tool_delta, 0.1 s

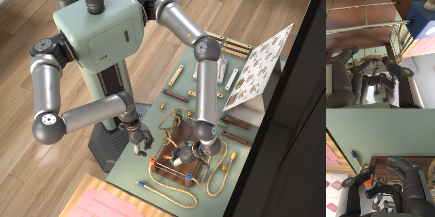R -150 1340 627, 24 94 -23, 44 11 89, 26, tips 0 -23 145, 23 24 147, 0 21 147, -23 -21 97. L -32 1329 579, -59 80 15, -50 -21 -84, 3, tips 0 12 146, 23 -57 147, 0 -9 147, -23 22 98. Base. Camera 1442, -5 85 52, 100 6 0

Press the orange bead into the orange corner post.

R500500501500499501501t500500499i500500500m500500500r500500500 L496501503500500500497t500498500i500500501m500505498r500500501 B500500500
